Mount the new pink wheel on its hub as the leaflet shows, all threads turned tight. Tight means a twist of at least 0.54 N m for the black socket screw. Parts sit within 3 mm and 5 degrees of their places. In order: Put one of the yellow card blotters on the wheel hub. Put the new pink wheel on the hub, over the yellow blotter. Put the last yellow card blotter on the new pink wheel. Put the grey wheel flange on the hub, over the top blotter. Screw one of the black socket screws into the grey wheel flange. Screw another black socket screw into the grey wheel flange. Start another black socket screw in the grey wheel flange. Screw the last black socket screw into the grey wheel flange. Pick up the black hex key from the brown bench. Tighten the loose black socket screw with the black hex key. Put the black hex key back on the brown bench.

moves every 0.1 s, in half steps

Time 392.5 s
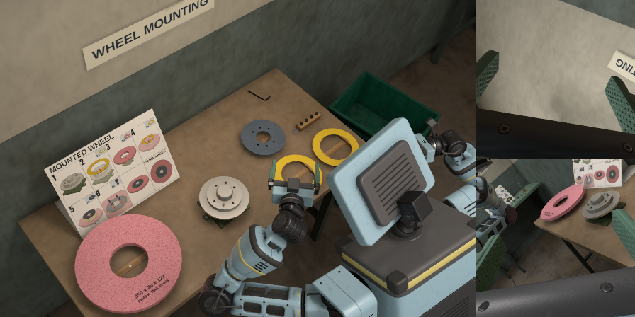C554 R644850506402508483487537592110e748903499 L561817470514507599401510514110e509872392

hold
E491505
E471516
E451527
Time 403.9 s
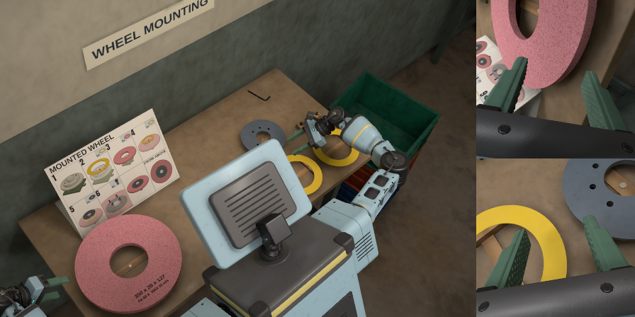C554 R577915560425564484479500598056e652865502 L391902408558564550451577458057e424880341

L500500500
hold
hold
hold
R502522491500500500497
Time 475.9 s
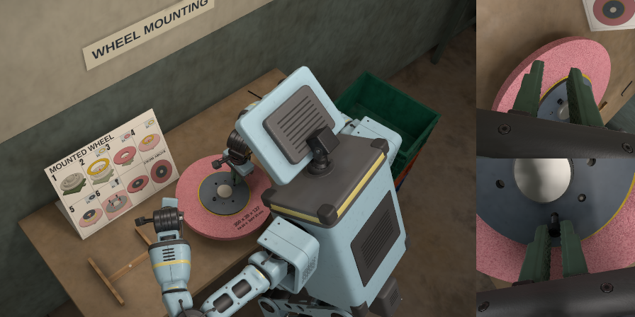C554 R524904513499600500435500576012e568861576 L469889468498581559505441581025e491858363

R501508502
R500508500
R500506500
R502506499
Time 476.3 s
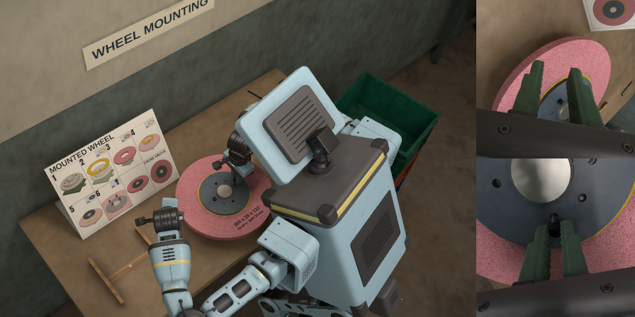C554 R524906513499600500435500576012e569862576 L469889468498581559505441581025e491858363

R500506500
R499506498
R497506497
R496506495
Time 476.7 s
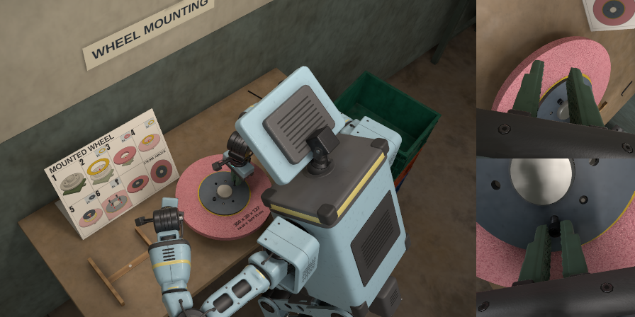C554 R524907513499600500435500576012e568862575 L469889468498581559505441581025e491858363

R496504498
R496506498
R499508498
R499510498
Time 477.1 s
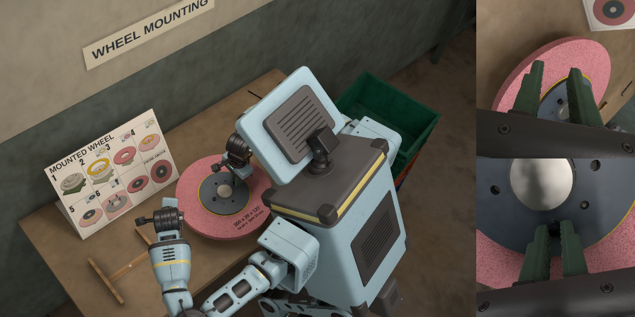C554 R523909513499600500435500576012e568863575 L469889468498581559505441581025e491858363

R500510500
R500500500
hold
hold
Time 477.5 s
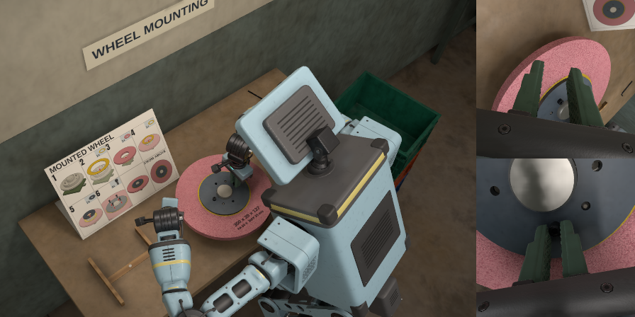C554 R523909512499600500435500576012e568863575 L469889468498581559505441581025e491858363

hold
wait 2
R496506498500500500510
R496510495500500500503
R501510492
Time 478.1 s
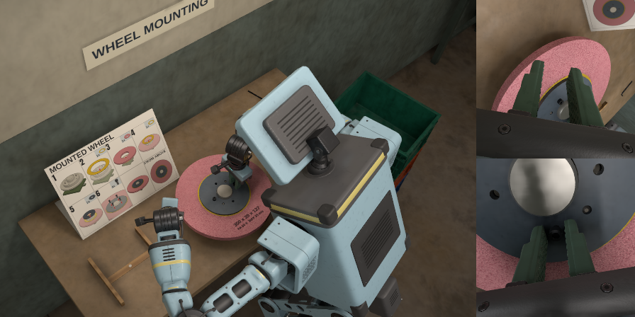C554 R523910512499600500435500576015e568864574 L469889468498581559505441581025e491858363

R506506492
R520504501
R528504511
R516502518
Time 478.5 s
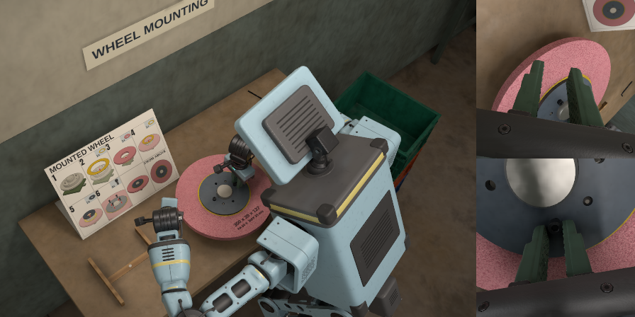C554 R525911514498600500436499577016e569864576 L469889468498581559505441581025e491858363

R494502518
R469500501
R462500477
R470498468
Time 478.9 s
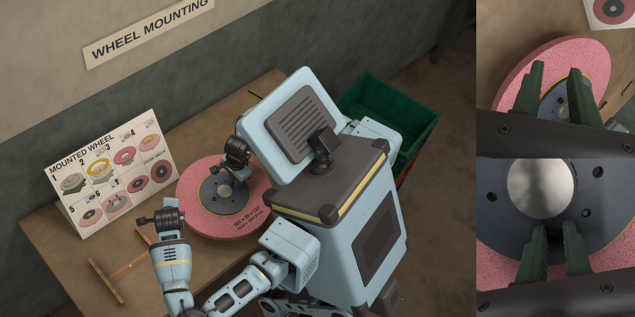C554 R522911511500600499435500576016e567865574 L470889468498581559505441581025e491858363

R499498477
R528500499
R538500520
R526500527
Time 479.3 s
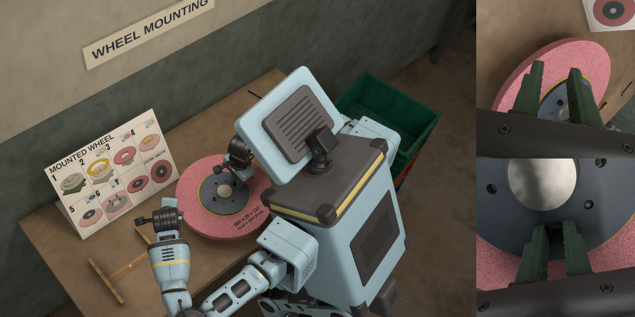C554 R525911514498600500436499576016e569865576 L469889468498581559505441581025e491858363

R498500523
R469500501
R461500476
R470498468
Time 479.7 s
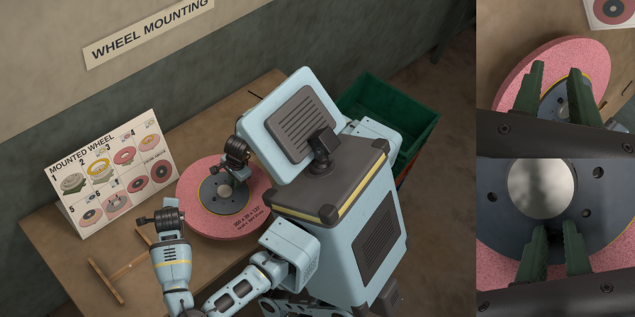C554 R521911511500600499435500576016e567865574 L470889468498581559505441581025e491858363

R499498477
R527500501
R538500520
R526500527
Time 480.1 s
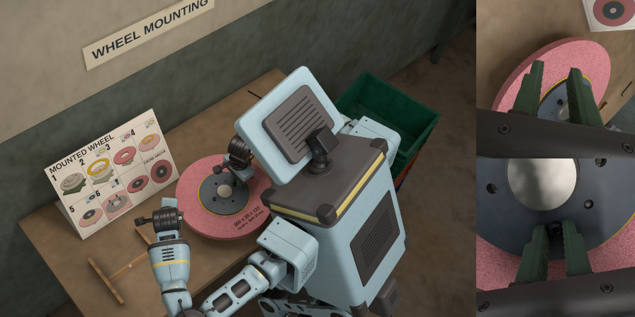C554 R525911514498600500436499576016e569865576 L469889468498581559505441581025e491858363

R498500523
R470500499
R461500476
R470498468
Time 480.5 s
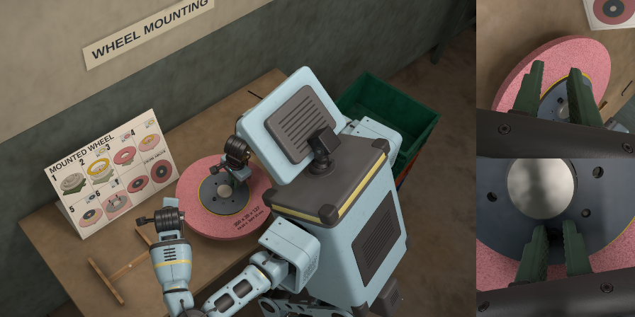C554 R521911511500600499435501576016e567865574 L470889468498581559505441581025e491858363

R499498477
R528500499
R538500520
R524500527
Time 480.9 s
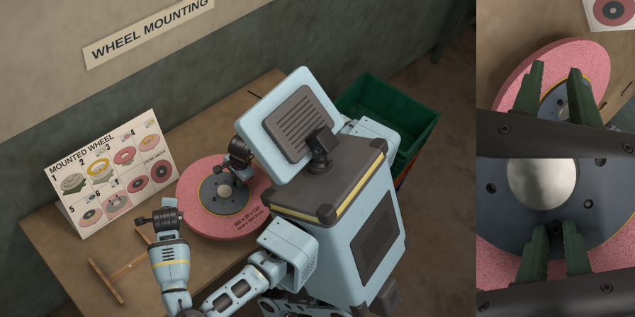C554 R525911514498600500436499576016e569865576 L469889468498581559505441581025e490858363

R497500521
R472500501
R460500479
R471500470
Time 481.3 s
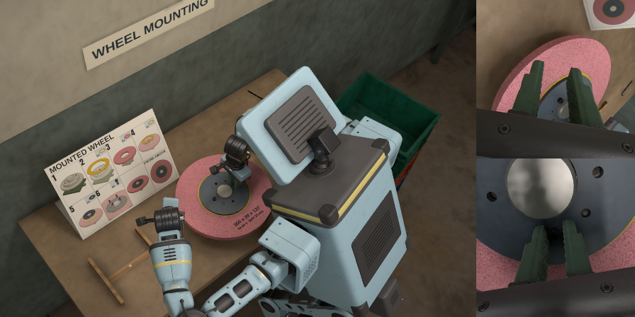C554 R521911511500600499435501576016e568865574 L470889468498581559505441581025e491858363

R499498477
R528498499
R538500520
R525500526
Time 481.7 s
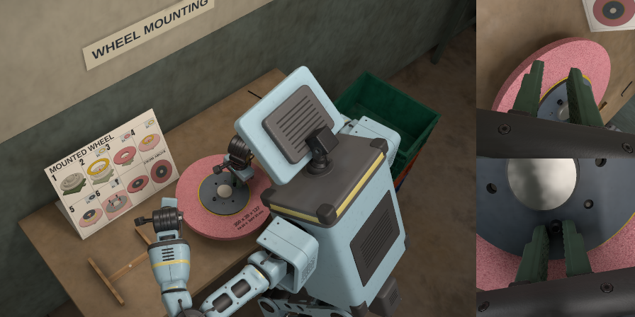C554 R525911514498600500435499576016e569865576 L469889468498581559505441581025e490858363

R498500523
R469500501
R459500477
R470500468
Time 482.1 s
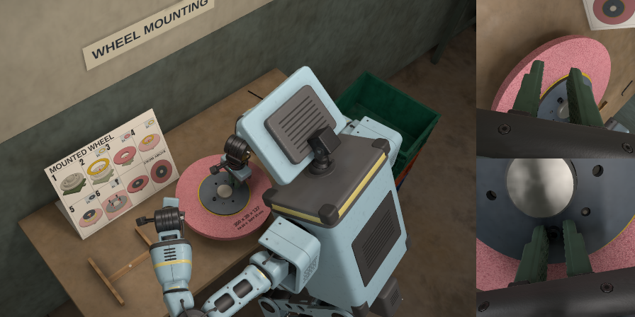C554 R522911511500600499435501576016e567865574 L470889468498581559505441581025e491858363

R498500476e490494488
R528500499e512494514
R538500520
R526500527
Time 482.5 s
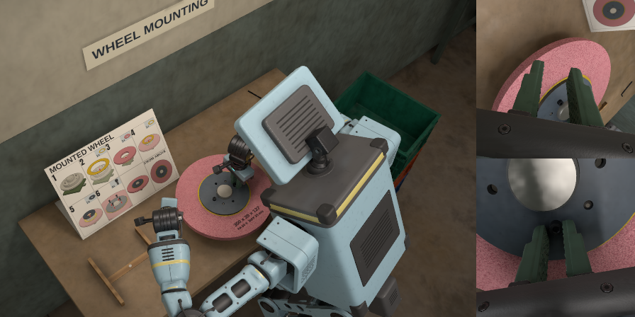C554 R525911513498600500435499576016e569864576 L469889468498581559505441581025e491858363

R498500523
R473500502
R460502479
R467500465
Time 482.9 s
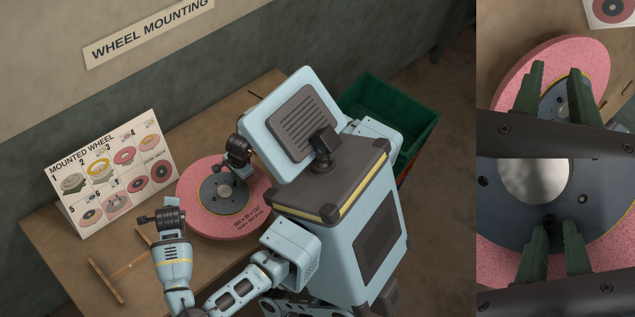C554 R525911515502600501435501576017e568864575 L470888469497581559506441581025e491858363

R482502458
R499502472
R524504506
R522500526
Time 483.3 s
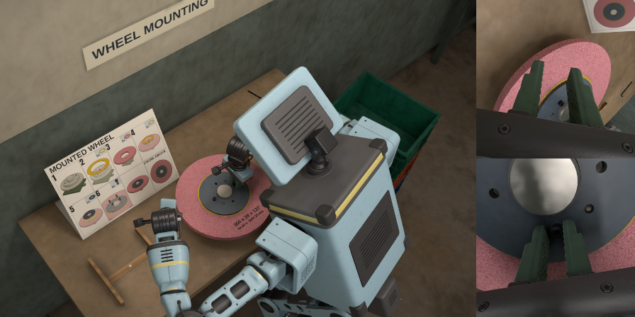C554 R524911513499600500435499576016e568864575 L468889468498581559505441581025e491858363

R504500526
R472500501
R459502477
R467500471
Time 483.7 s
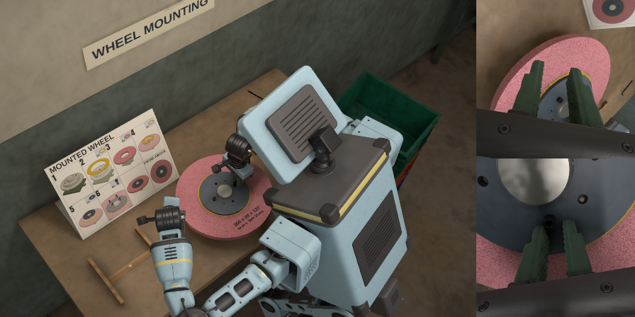C554 R525911515503600501435501576016e568865575 L471888469497581559506441581025e491858363

R475500468
R481500475
R483500480
R501502502
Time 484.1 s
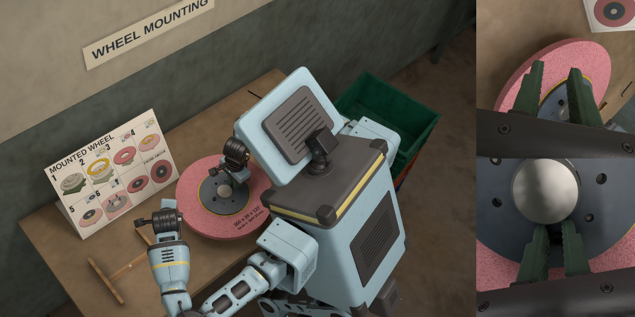C554 R522911511500600500435500576015e566865573 L469889467498581559505441581025e491858363

hold
hold
hold
R500476500
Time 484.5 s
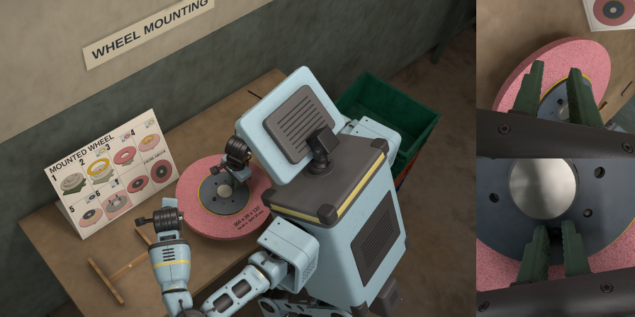C554 R523910512499600500435500576015e567865574 L469889468498581559505441581025e491858363

R508454509500500500507
R527460535
R549480560
R564492577
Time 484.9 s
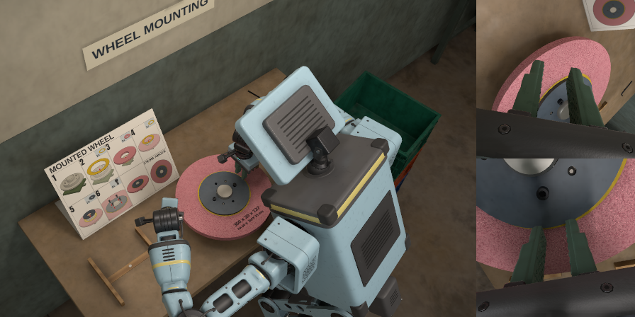C554 R530903521499600500435499576022e573861580 L469889468498581559505441581025e491858363

R568498584
R569500586
R570500585e602496557
R570500585
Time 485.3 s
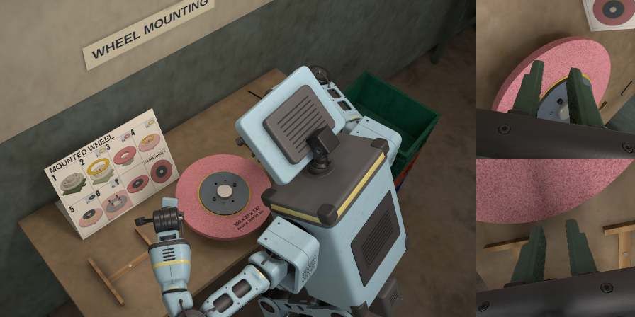C554 R545903539499600500435499576022e594862594 L469889468498581559505441581025e491858363

R570502587
R570504587
R570506585
R570510585
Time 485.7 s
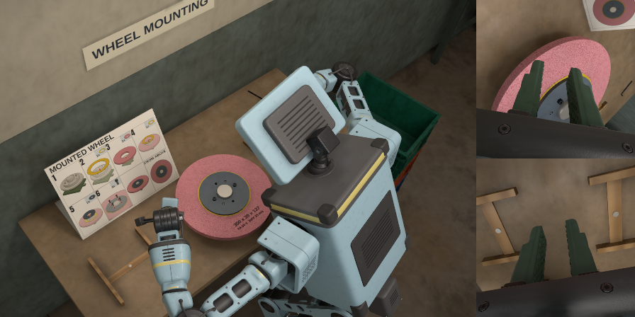C554 R561904558499600499435500576022e620863602 L469889468498581559505441581025e491858363

R569512586502500499500
R569512586
R570514585
R569518586
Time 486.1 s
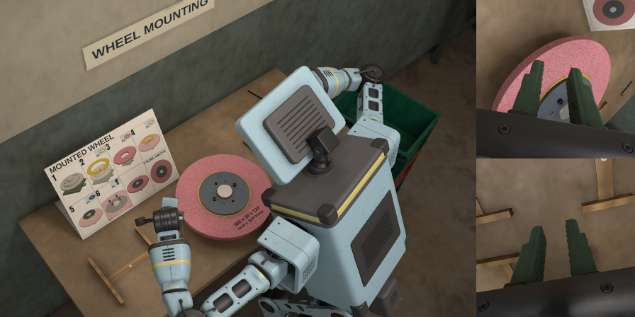C554 R576907576499600500435500576022e646863601 L469889468498581559505441581025e491858363

R569520586502500499500
R569518586
R570518585
R568522582502500499500
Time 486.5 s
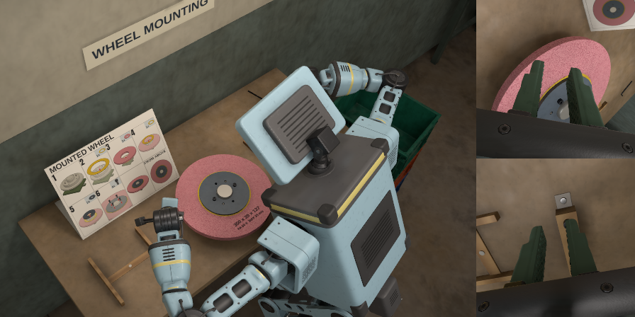C554 R589911592499600500435500576022e666861594 L469889468498581559505441581025e491858363

R563524575
R540532550
R517540523
R504528505
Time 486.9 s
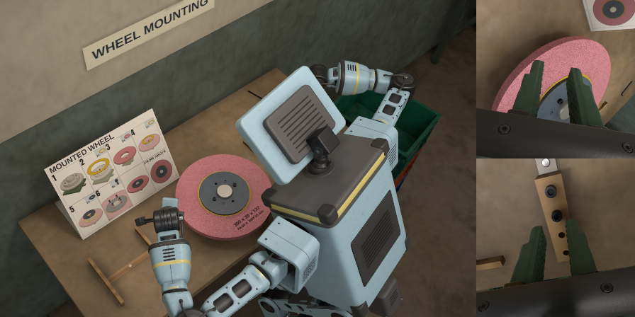C554 R598919604500600500435500576022e674860590 L469889468498581559505441581025e491858363

R500510500
hold
hold
R498514501
R498528501
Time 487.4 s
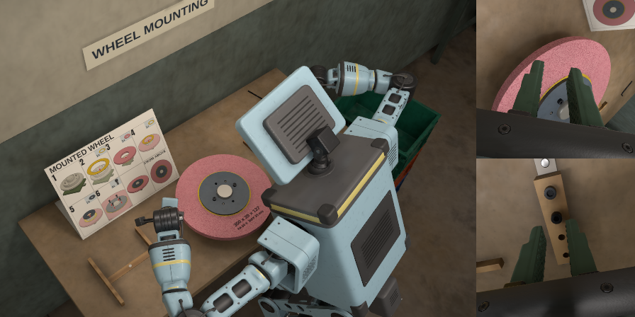C554 R598920604500600500435500576022e674860590 L469889468498581559505441581025e491858363

R498530501
R497526500
R499520498
R500516500
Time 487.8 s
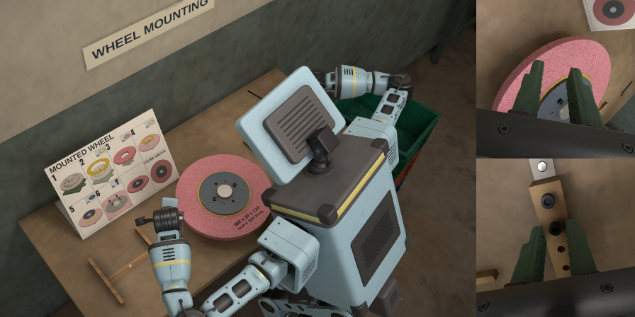C554 R598926604500600500435500576022e673861590 L469889468498581559505441581025e491858363

R500508500
hold
hold
R500500500500500500478
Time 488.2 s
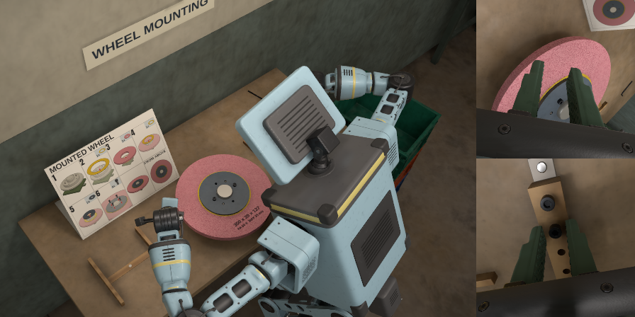C554 R598927604500600500435500576022e673861590 L469889468498581559505441581025e491858363

hold
hold
hold
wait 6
R500480500
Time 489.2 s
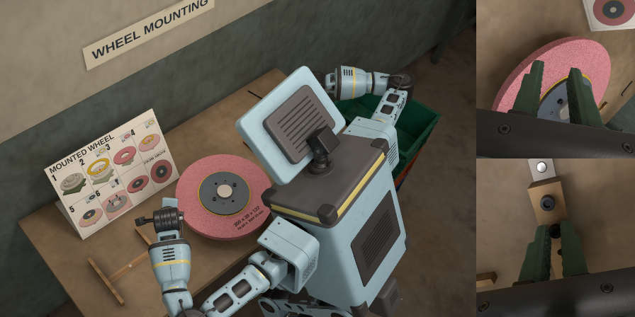C554 R598927604500600500435500576012e673861590 L469889468498581559505441581025e491858363

R500458500
R500448500
R499450496
R488458484500508500500
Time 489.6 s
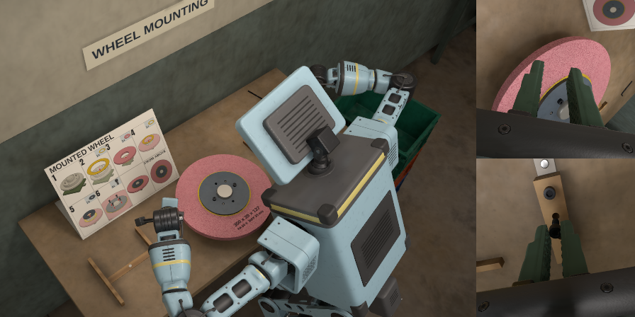C554 R598917604500600500435500576012e673860590 L469889468498581559505441581025e491858363

R476466466500516500500
R456474440500524500500
R443476422500532500500e444506530
R438478413499536498500e431502533
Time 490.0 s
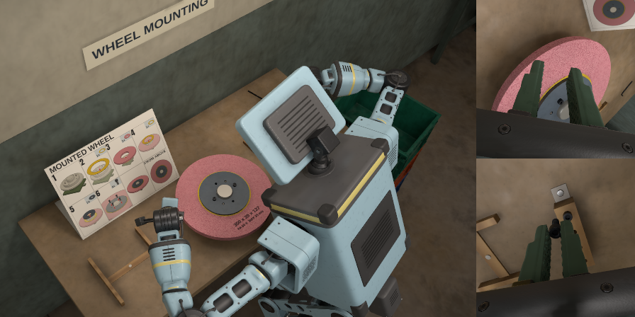C554 R589911592500600501450499586012e666861594 L469889468498581559505441581025e491858363

R437476415499536498500
R438478413498536501500
R438478413498536501500
R438480413500536500500
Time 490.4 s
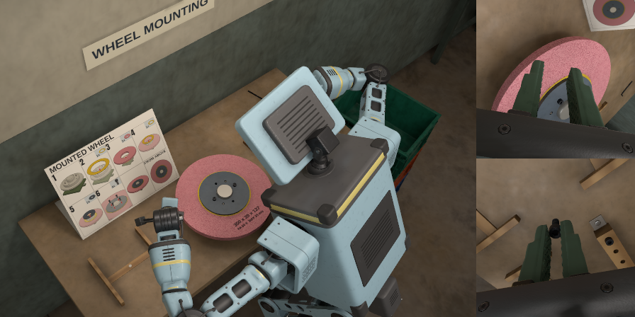C554 R576906573500600500474500597012e647862600 L469889468498581559505441581025e491859363

R437482412499538498500
R437484412500538500500e380494505
R437484412500538500500e377490495
R439488410498538501500e378492484
